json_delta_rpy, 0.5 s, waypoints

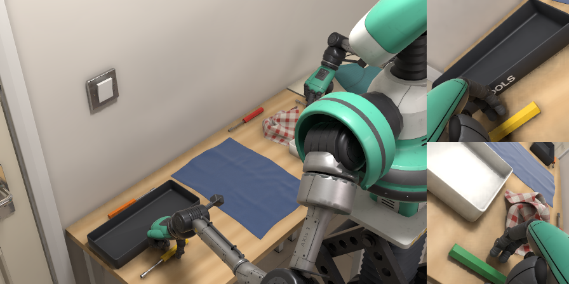R 498 -375 22, 0 0 -100, -5 100 0, 35, tips 15 22 124, 24 72 125, 6 72 125, -10 40 66, -21 39 60. L 379 374 22, 0 0 -100, -100 -3 0, 34, tips 15 -22 124, 24 -72 125, 6 -72 125, -10 -40 66, -21 -39 59. Base. Camera -501 1024 1227, 58 -53 -62, -69 -72 -3

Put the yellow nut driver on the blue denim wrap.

{"right": {"position": {"x": 0.0, "y": -0.3, "z": -4.8}, "thumb": {"thumb_x": 0.1, "thumb_y": -0.5, "thumb_z": 0.3}, "index": {"index_x": 0.0, "index_y": 0.1, "index_z": 0.0}, "middle": {"middle_x": 0.0, "middle_y": 0.1, "middle_z": 0.0}, "ring": {"ring_x": 0.0, "ring_y": 0.0, "ring_z": 0.1}, "little": {"little_x": -0.3, "little_y": -0.1, "little_z": -0.7}}, "left": {"position": {"x": -0.2, "y": -0.8, "z": -9.5}, "rotation": {"roll": 0.0, "pitch": -0.1, "yaw": 0.1}, "thumb": {"thumb_x": 0.1, "thumb_y": 0.1, "thumb_z": 0.0}, "middle": {"middle_x": 0.8, "middle_y": 0.3, "middle_z": 0.0}, "ring": {"ring_x": -0.1, "ring_y": -0.1, "ring_z": -0.2}, "little": {"little_x": 0.3, "little_y": 0.0, "little_z": 0.8}}, "base": {"forward": 0.1, "left": 0.0, "turn_left": 0.0}}
